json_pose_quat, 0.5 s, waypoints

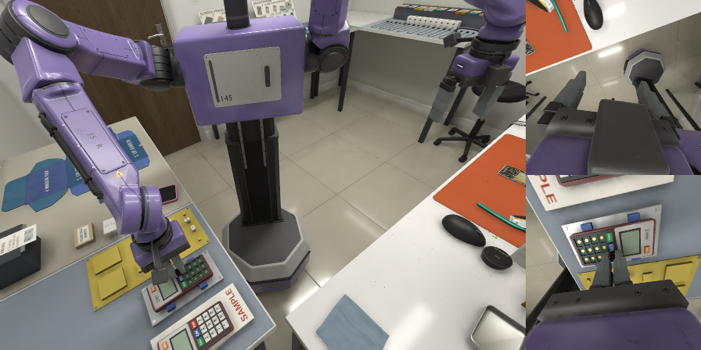R 519 -211 46, 0 0 -100, 49 -87 1, 9. L 349 472 257, 0 0 -100, 0 -100 0, 94. Base. Camera 807 -6 559, -74 3 -67, 11 99 -7
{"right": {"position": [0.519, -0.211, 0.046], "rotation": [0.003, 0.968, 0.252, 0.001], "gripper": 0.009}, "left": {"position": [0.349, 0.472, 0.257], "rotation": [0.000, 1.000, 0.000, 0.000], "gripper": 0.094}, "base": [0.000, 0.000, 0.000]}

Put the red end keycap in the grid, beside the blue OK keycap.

{"right": {"position": [0.519, -0.211, 0.039], "gripper": 0.007}}
